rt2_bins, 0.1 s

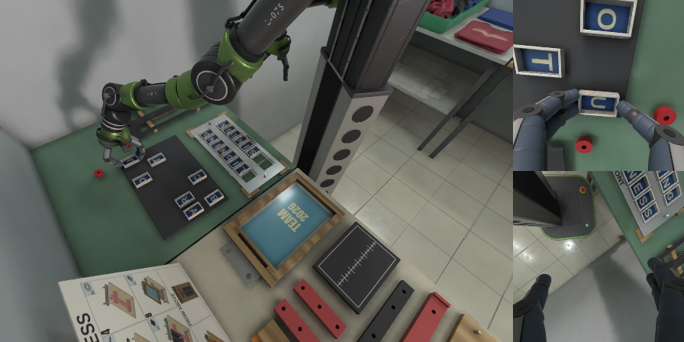R 81 -222 1013, 22 0 -98, 98 0 22, 126, tips 0 -75 146, 12 74 147, -12 74 147. L 619 5 876, 0 0 -100, 88 47 0, 49, tips 0 33 145, 12 -33 146, -12 -33 146. Base. Camera 300 590 1534, -14 -57 -81, -98 18 4

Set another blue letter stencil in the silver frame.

0 128 128 128 128 128 128 0 128 128 128 128 128 128 128 128 128 127 129 133 128 128 128 186 128 128 128 128 128 128 128 128 128 128 128 128
